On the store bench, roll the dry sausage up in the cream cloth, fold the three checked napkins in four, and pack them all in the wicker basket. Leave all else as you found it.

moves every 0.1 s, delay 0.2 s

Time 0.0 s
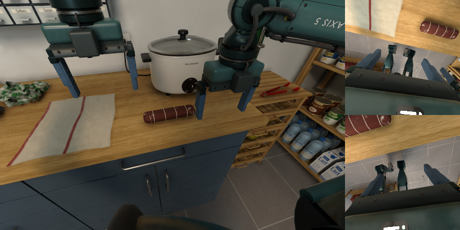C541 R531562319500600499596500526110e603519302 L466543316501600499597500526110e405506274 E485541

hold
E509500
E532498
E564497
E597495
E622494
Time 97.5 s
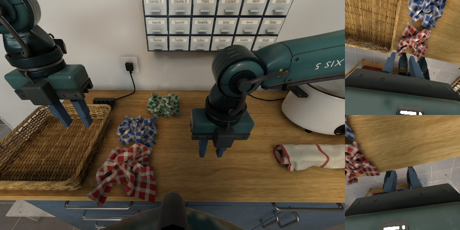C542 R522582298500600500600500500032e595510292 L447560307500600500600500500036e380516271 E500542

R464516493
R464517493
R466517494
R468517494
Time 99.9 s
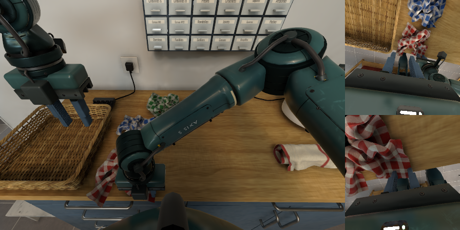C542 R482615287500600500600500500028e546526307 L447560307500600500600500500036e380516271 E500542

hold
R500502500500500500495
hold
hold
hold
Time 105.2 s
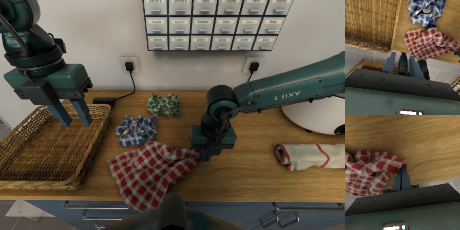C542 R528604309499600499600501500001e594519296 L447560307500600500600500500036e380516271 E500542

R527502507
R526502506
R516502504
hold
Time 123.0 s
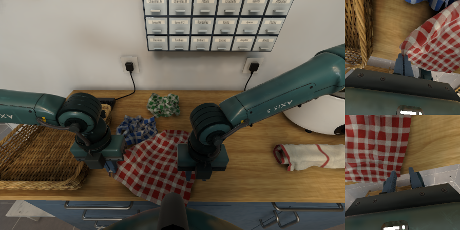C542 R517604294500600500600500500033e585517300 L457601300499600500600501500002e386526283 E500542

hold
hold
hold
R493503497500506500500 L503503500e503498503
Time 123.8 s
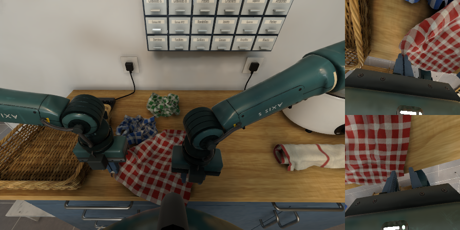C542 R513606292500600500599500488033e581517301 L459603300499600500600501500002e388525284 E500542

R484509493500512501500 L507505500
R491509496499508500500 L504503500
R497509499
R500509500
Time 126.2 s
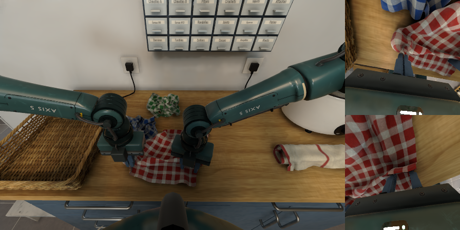C542 R515615307500600499595500469033e580524303 L468607307500600500600500500002e397527293 E500542

R500485496
R500489490
R500493484
R500494481
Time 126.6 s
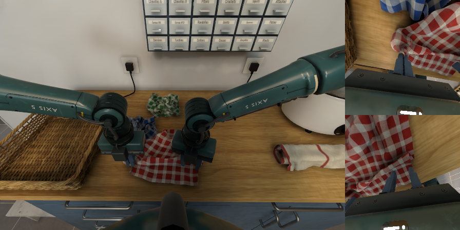C542 R515609306500600500595500469033e582521302 L468607308500600500600500500002e397527293 E500542

R500495481
R500497488
hold
hold
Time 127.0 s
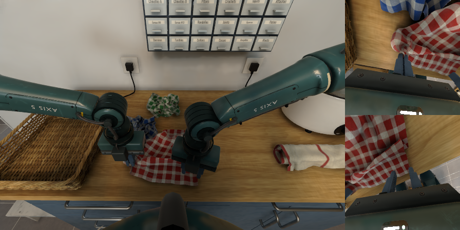C542 R515607298500600500595500469033e582519302 L468607308500600500600500500002e397527293 E500542

hold
R498505498500494500500e496499501
R497511496500488500500
R497513495500486500500
R498512495500487500500 L500500500
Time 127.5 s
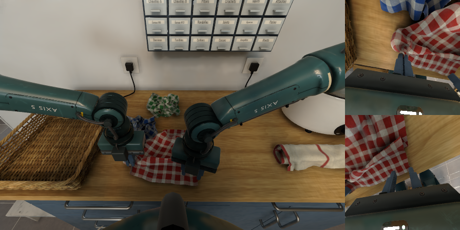C542 R514608297500600500597500475033e580519302 L468606308500600500600500500002e397527293 E500542

R499511496
R499510499500498500500
R500509501
R500508501
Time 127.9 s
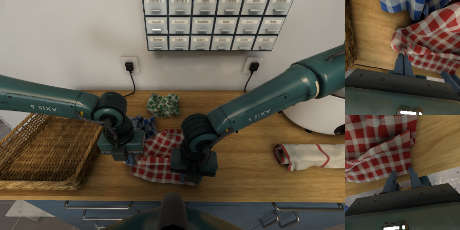C542 R513612295500600500599500489033e579521303 L468606308500600500600500500002e397527293 E500542

R500505500
hold
hold
R500502500500500500495
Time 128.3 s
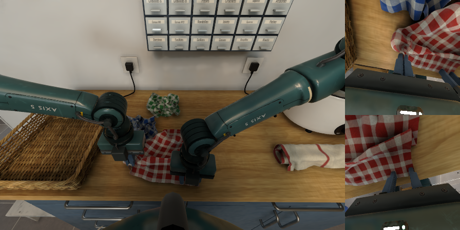C542 R513615295500600500599500489033e578523304 L468606308500600500600500500002e397527293 E500542

hold
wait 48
R500502500500500500495
hold
hold
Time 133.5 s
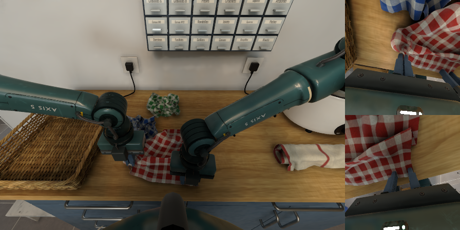C542 R513615295500600500599500489029e578523304 L468606308500600500600500500002e397527293 E500542

hold
R500502500500500500495
hold
hold
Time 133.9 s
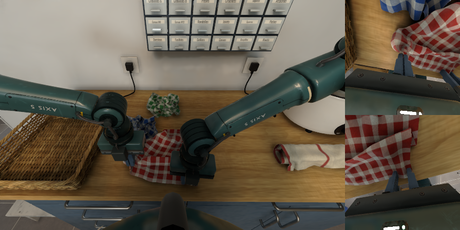C542 R513615295500600500599500489024e578523304 L468606308500600500600500500002e397527293 E500542

hold
R500502500500500500495
hold
hold
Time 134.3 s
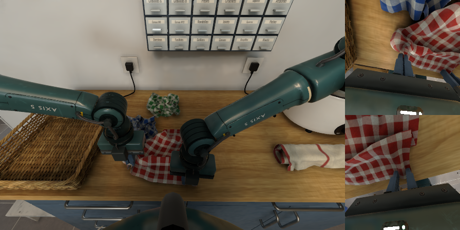C542 R513615295500600500599500489015e578523304 L468606308500600500600500500002e397527293 E500542

hold
R501502500500500500496
hold
R501502500500500500497
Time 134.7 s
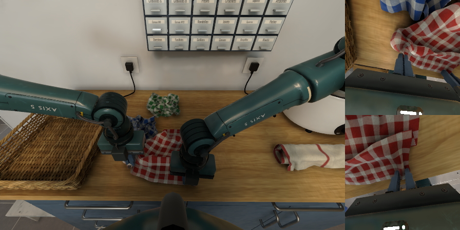C542 R513615295500600500599500490010e578523304 L468606308500600500600500500002e397527293 E500542

hold
R500502500500500500505
hold
hold
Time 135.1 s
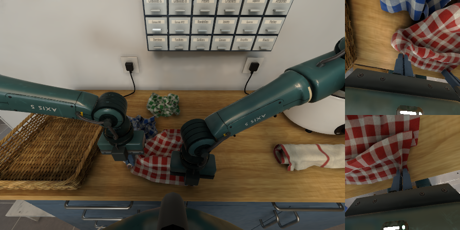C542 R513615295500600500599500490006e578523304 L468606308500600500600500500002e397527293 E500542

hold
R501502500500501500497
hold
hold
R500502500500500500504
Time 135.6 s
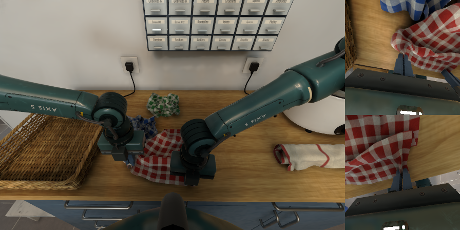C542 R513615295500600500599500489003e578523304 L468606308500600500600500500002e397527293 E500542

R500502500500500500495
hold
hold
hold
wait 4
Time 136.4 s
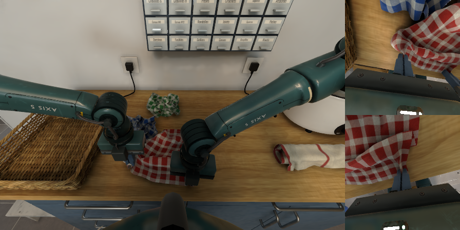C542 R513615295500600500599500489002e578523304 L468606308500600500600500500002e397527293 E500542

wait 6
R500490505500498500500 L500493500
R500478510500496500500 L500486500
R500472511500495500500 L500483500
R500472510500495500500 L500483500
R501471511500496500500 L501481500e501487497
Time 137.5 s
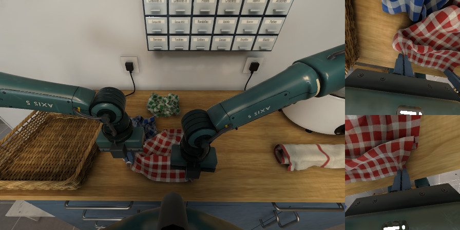C542 R513609298500600500600500493002e579520303 L468602308500600500600500500002e397526292 E500542

R502470510500496500500 L502479500
R505469508502497500500 L505476500502500501500
R507467508503499499500e510481488 L507472501504500501500
R509465508504500499500e511480486 L509469501504500500500
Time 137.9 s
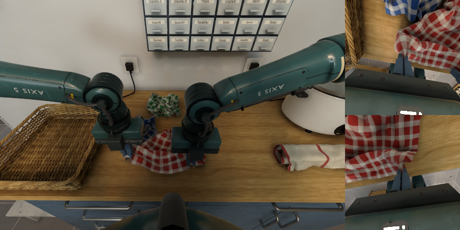C542 R514595303499600501600501500002e585513298 L469592308500600501600500500002e397520291 E500542

R510464507505500500500e513482484 L509467501504499500500
R510464506505500500500e514483484 L509466502504499500500
R511464506504500500500e513485484 L511467502505500500500
R513466506504500500500 L513469501505500500500
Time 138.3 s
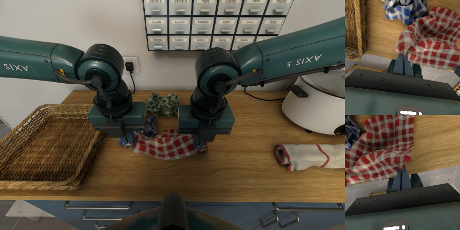C542 R518579306500600508600500500002e590505292 L473577308500600508600500500002e399512289 E500542

R515468505504500500500 L515470501504500500500
R520473502504500499500 L520474500504500500500
R525477500503500499500 L524478499503500500500
R529481498503500500500 L529481498503500500500e527483504
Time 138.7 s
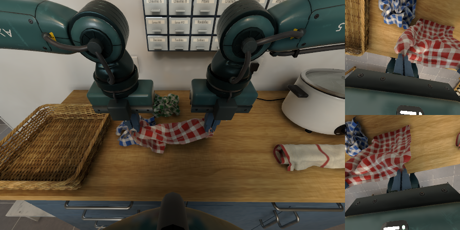C542 R524566308500599514600501500002e596501286 L479566308500599514600500500002e403506289 E500542

R532482497503500500500 L532482497503500500500e530482504
R533483497502500500500 L532483497503500500500e530484503
R532483497502500499500 L532483498503500500500
R532484497503500499500e523508474 L532483498
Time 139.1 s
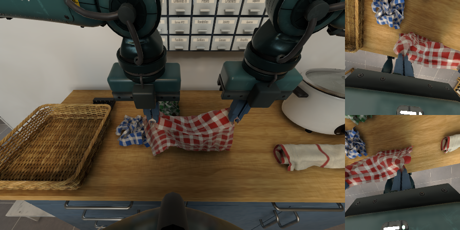C542 R537558307499598518600501500002e607502276 L492557307500598518600500500002e415499291 E500542

R533483497503500500500e522509473 L532483498502500500500
R533483496502500500500 L532482497503500499500
R532483497502500499500 L532483497504500499500
R529485498503500499500 L528485498503500500500
